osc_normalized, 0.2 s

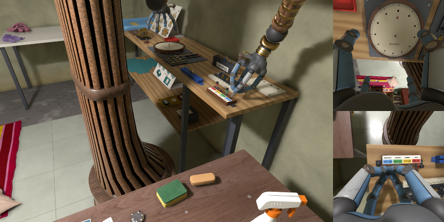R 401 -417 974, -36 22 -91, 78 61 -16, 10, tips 0 -14 178, 14 1 178, 0 16 178, -15 0 177. L 550 460 1071, 0 0 -100, 64 -77 0, 195, tips 0 110 179, 110 0 179, 0 -110 179, -110 0 179. Base. Camera -394 -981 1447, 47 69 -55, 82 -57 0

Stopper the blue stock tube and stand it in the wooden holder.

[0.003, 0.001, -0.026, 0.022, -0.013, 0.051, 1.00, 0.000, -0.010, 0.004, 0.015, 0.001, 0.002, 0.000, 0.013, 0.007, -0.013, 0.000, 0.006, 0.000, 0.000, 0.000, 0.000, 0.000, 0.000, -1.00, 0.000, 0.000, 0.000, 0.000, 0.000, 0.000, 0.000, 0.000, 0.000, 0.000, 0.000, 0.000, 0.000, 0.000, 0.000]
